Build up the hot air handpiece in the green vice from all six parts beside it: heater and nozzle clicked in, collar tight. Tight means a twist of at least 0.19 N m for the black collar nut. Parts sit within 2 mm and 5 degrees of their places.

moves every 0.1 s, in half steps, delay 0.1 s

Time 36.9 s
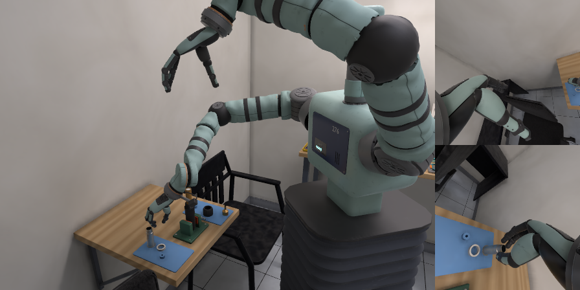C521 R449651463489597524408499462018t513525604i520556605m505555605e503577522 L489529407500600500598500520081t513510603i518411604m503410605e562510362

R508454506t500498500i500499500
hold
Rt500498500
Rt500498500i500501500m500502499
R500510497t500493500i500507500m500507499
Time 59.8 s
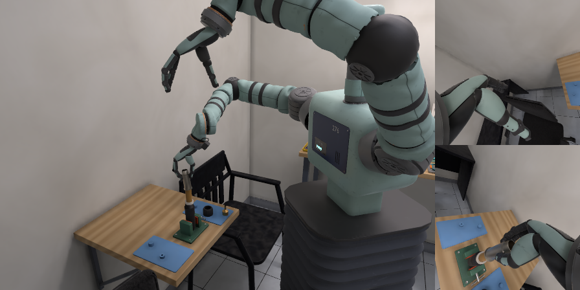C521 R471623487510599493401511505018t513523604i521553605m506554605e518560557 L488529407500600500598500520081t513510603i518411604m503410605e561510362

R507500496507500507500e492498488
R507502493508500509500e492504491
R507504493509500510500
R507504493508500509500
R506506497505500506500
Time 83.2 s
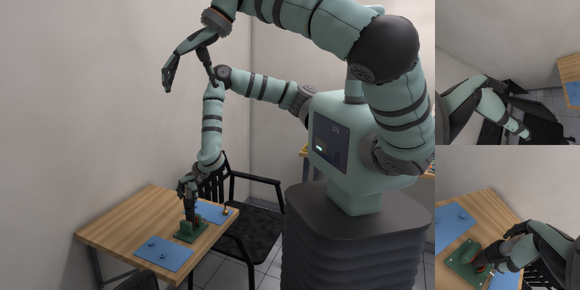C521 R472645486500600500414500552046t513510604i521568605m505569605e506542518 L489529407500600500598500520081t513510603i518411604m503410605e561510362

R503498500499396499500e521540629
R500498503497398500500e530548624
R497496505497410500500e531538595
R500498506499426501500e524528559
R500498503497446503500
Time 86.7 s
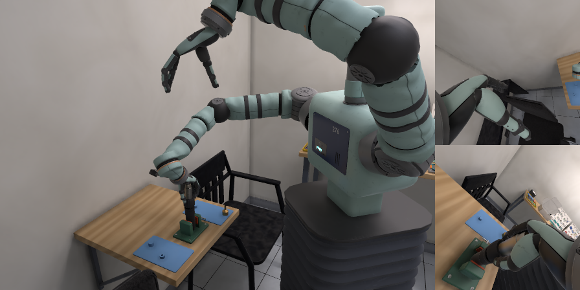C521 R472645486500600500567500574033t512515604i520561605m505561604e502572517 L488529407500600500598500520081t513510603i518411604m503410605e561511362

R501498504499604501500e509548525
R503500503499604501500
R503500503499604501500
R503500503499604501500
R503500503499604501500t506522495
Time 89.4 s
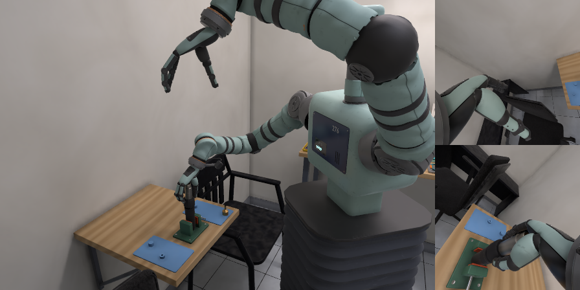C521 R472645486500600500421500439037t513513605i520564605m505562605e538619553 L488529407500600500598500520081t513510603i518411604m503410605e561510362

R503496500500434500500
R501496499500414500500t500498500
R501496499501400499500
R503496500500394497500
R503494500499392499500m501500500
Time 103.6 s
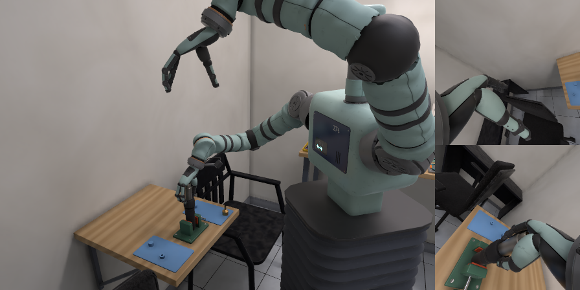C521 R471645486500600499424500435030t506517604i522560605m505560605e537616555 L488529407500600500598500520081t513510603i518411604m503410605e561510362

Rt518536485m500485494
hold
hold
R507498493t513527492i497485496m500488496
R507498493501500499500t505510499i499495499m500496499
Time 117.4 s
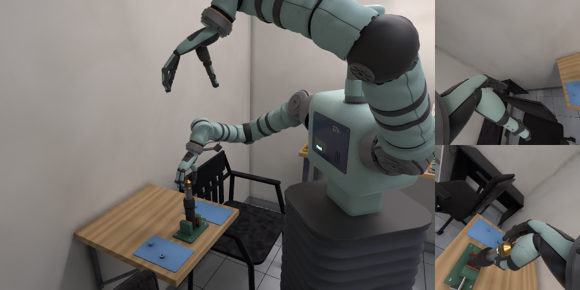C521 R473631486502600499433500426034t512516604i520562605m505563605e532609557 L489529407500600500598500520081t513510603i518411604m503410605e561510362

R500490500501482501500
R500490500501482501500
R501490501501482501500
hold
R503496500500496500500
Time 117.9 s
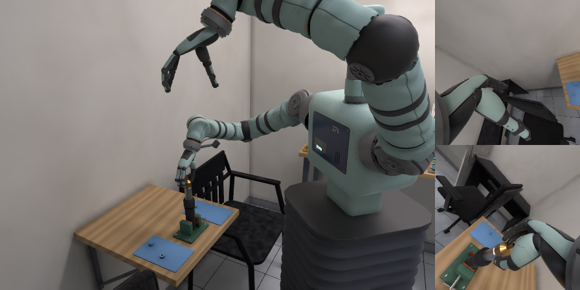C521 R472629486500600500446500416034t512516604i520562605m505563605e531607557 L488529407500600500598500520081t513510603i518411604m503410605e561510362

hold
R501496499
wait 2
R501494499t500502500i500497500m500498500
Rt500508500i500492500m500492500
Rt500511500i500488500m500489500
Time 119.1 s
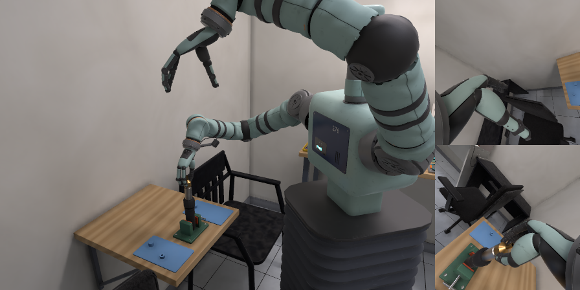C521 R472628486500600500447500415019t513524604i520555606m505555605e530606557 L489529407500600500598500520081t513510603i518411604m503410605e561510362

Rt504533484i497481493m500484493
hold
hold
hold
hold
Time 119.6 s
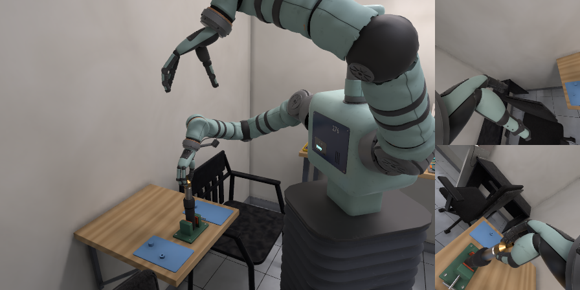C521 R472628486500600500447500415017t513525604i520555605m507555605e530606557 L488529407500600500598500520081t513510603i518411604m503410605e561510362

R504500499
R504506499
R501510499
R501514499
R501516499
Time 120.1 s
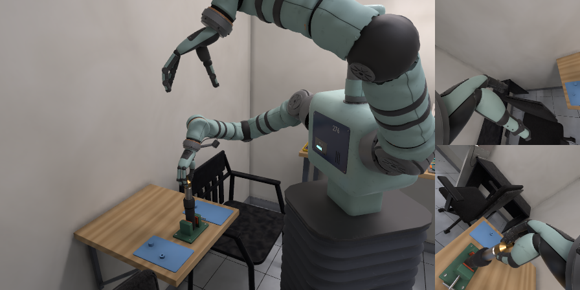C521 R472629486500600500447500415017t512525604i520554605m507555605e530607557 L489529407500600500598500520081t513510603i518411604m503410605e561510362

R501518499
R500516500t506533484m498483492
R501516501
hold
hold
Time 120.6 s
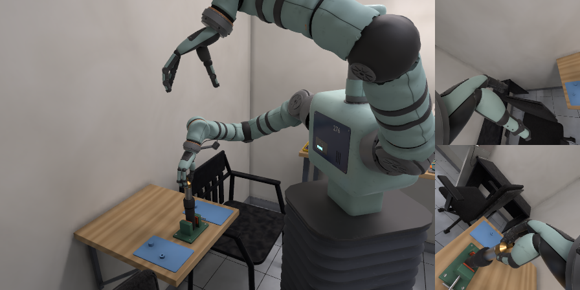C521 R472630486499600500447499415017t511524604i520553605m507555604e531607557 L489529407500600500598500520081t513510603i518411604m503410605e561510362

hold
hold
R503508500
R503502500
R501498501
R503494500
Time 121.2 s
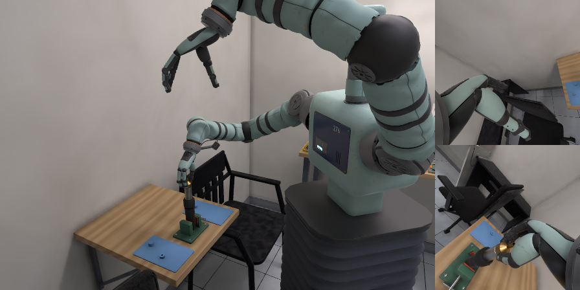C521 R472630486500600500447500415017t511524604i520554605m507555605e531607557 L489529407500600500598500520081t513510603i518411604m503410605e561510362

R503494500
R503494500
hold
hold
hold
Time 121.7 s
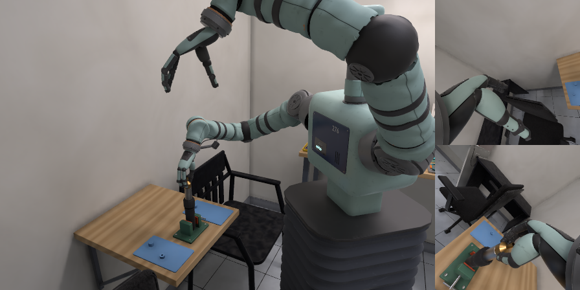C521 R472630486500600500447500415017t511524604i520554605m507555605e531607557 L488529407500600500598500520081t513510603i518411604m503410605e561510362

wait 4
R501492499t503518494i498491497m498491497
Rt499500500i500499500m500499500
Rt500499500i500501500m500501500
R504492499500498500500t500499500i500502500m501502500
R503494500497496494500t500499500i500502500m501502500
R500498500494496487500t500498500i500502500m500503500
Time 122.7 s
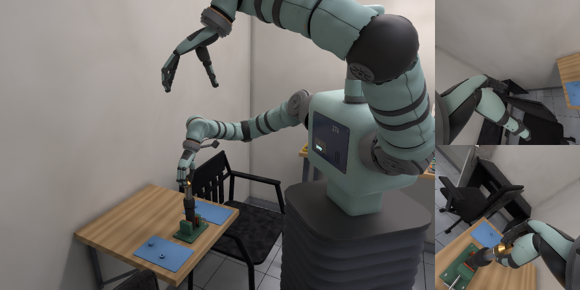C521 R472629486501600500448500415022t511522605i520556606m507557605e531607557 L489529407500600500598500520081t513510603i518411604m503410605e561510362

R499500501488494481500t501492500i500508500m500508500
R499502501486492475500t502488500i500513500m499513500
R499502501485490471500t501487500i500513500m499513500
R496502501485490471500t501491500m498507500
R497502500485490471500m499503500
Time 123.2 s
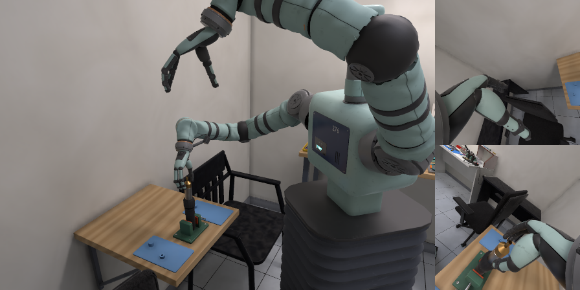C521 R472630487524596488454500411048t512509605i521570606m506571605e528606555 L488529407500600500598500520081t513510603i518411604m503410605e561510362

R499502501487490471500
R499504501487490471500
R497506500487490471500
R497516500489488470500
R499532499490488471500
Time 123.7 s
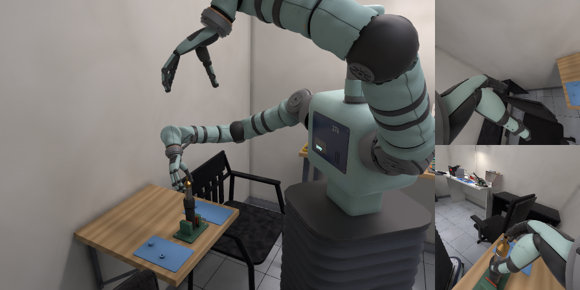C521 R471632487552583480464500407053t513506605i521572606m506572605e522604548 L489529407500600500598500520081t513510603i518411604m503410605e561510362

R500550497493488474500
R501564499494488478500
R501558499495490483500
R503542497498494489500
R504524499
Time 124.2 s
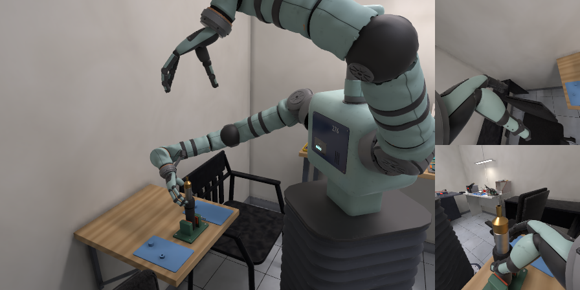C521 R471646486571567481474500403053t513506605i521572606m506572605e514602534 L488529407500600500598500520081t513510603i518411604m503410605e562510362

R503508500
hold
R504498499500498500500
hold
hold
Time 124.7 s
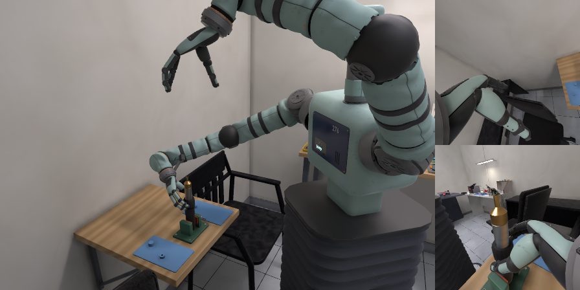C521 R471649486572567482475500403053t513506605i521572606m506572605e512602529 L489529407500600500598500520081t513510603i518411604m503410605e562510362

hold
hold
hold
hold
R506496500
R506498500
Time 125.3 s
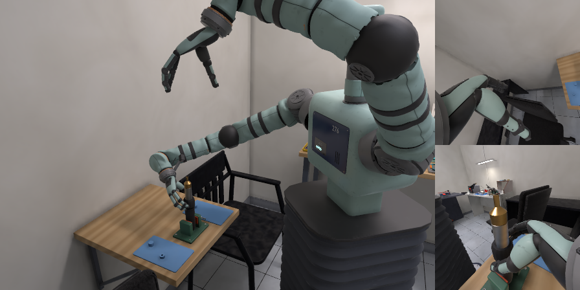C521 R471649486572567482475500403053t513506605i521572606m506572605e512602529 L489529407500600500598500520081t513510603i518411604m503410605e562510362

hold
hold
hold
R504494499500502500500t500506500i499495500m500494500
Rt500511500i499490500m500489500
R506496500t500512500i500489500m500488500
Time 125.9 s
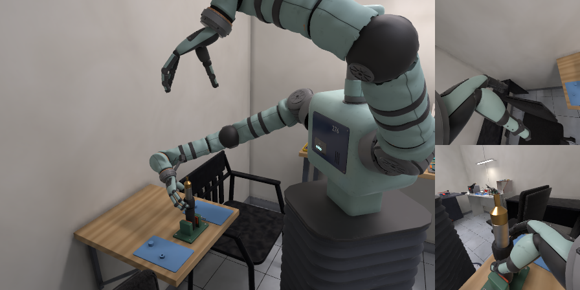C521 R471649486572567481475500403051t513507605i520571606m506571606e513602530 L488529407500600500598500520081t513510603i518411604m503410605e562510362

R506496500500502500500t500511500i500490500
Rt500501499i500498499m500498499
R504498502501504501500t501507499i499496499m499495498
R506498500501508501500t501513497i499494498m499493497
R505496503500514500500t501514498i499493499
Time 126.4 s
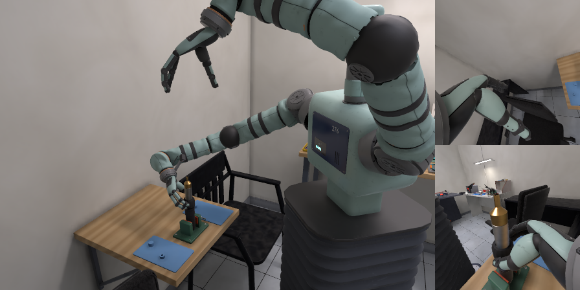C521 R471649486572567480473500404037t513514605i520564606m506564606e514603532 L488529407500600500598500520081t513510603i518411604m503410605e562510362

R504498504500524500500t502516497i499492499m500491498
R505498503500530500500m500490498
R504496504499534501500t503514497i499491498
R503498503497536500500
R503498503499534499500
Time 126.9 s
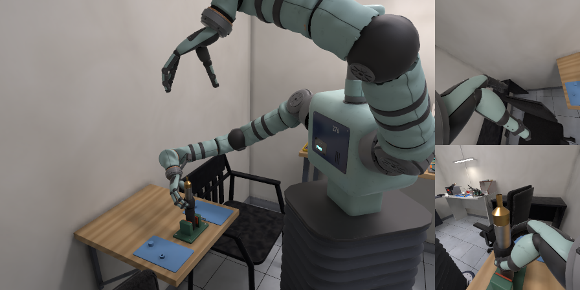C521 R472649486566567467455501411035t510516604i520563606m506565606e523611542 L489529407500600500598500520081t513510603i518411604m503410605e562510362

R501498504500534500500e547536523
R498498507500536500500
R500496508500536500500
R501498507499536501500t504514498i498494499m499489497
R503498506499534501500
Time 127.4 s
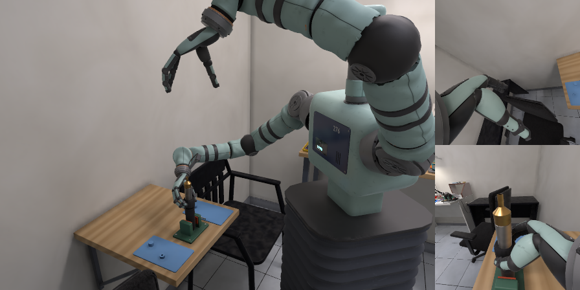C521 R472649486551567446427501432035t511516604i521562605m506565606e535620549 L489529407500600500598500520081t513510603i518411604m503410605e561510362

R504498504500528500500
R503496506500522500500
hold
hold
hold
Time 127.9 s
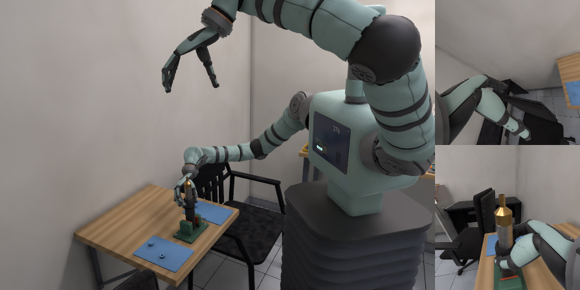C521 R473649486538567437414500448034t512517604i520562605m506565606e544625551 L489529407500600500598500520081t513510603i518411604m503410605e561510362

R498498507
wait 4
Rt502507499i499496499m499493498
Rt500501500i500499500m500499500
Rt500499500i500501500m500501500
Rt500499500i500501500m500502500
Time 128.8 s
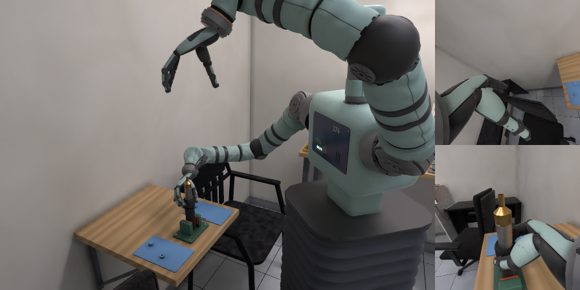C521 R472649486538567436414500448036t512516604i520563606m506566607e544625551 L489529407500600500598500520081t513510603i518411604m503410605e561510362

Rt500498500i500502500m500502500
Rt500498500i500502500m500502500
Rt500493500i499506500m500505499
Rt500494500i499507500m499503499
Ri500504500
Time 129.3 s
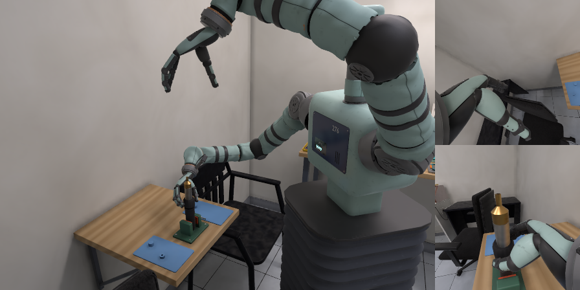C521 R472649487538567436414500449046t513511605i520569606m506570606e544625551 L488529407500600500598500520081t513510603i518411604m503410605e561510362

hold
Ri500499500
R500498497
hold
R501496499
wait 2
R494482514t500494500i500506500m500506500
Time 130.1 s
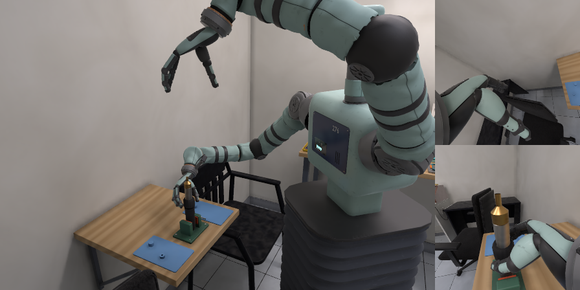C521 R472649487538567436414500449050t513508604i520571606m505571606e544625551 L488529407500600500598500520081t513510603i518411604m503410605e561510362

R484464530t500493500i500507500m500507500
R476448540500498500500
R472436549500496500500
R470424551500490500500
R470420548500486500500
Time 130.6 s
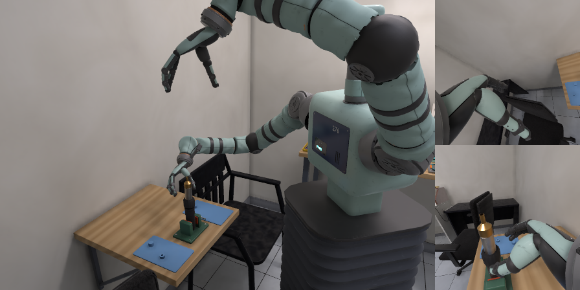C521 R467639496539567437415500448064t512501605i520578606m505578606e539618555 L488529407500600500598500520081t513510603i518411604m503410605e561510362

R477432537500488500500
R487450525500492500500
R495472512
R500488503
hold
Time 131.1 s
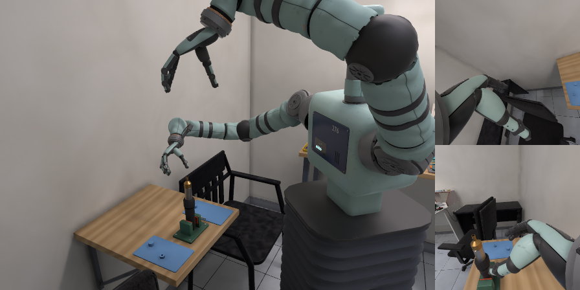C521 R461624505544567440420500440064t513501604i520578606m505578606e531606558 L488529407500600500598500520081t513510603i518411604m503410605e561510362

R503496497
R503496497
hold
hold
hold
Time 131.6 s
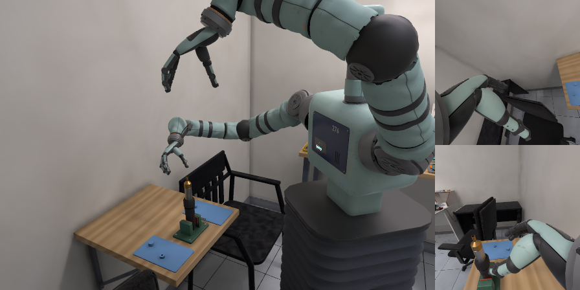C521 R461624505544567440420500440064t513501604i520578606m505578606e530606558 L488529407500600500598500520081t513510603i518411604m503410605e561510362

hold
hold
hold
hold
hold
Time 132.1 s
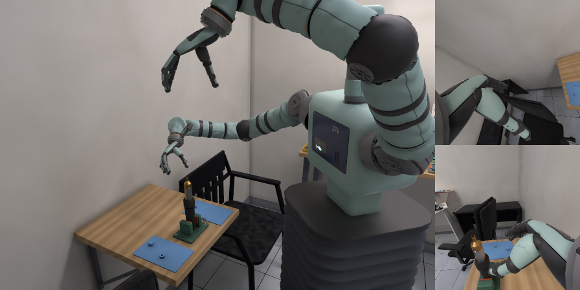C521 R461624505544567440420500440064t513501604i520578606m505578606e531606558 L488529407500600500598500520081t513510603i518411604m503410605e561510362

done
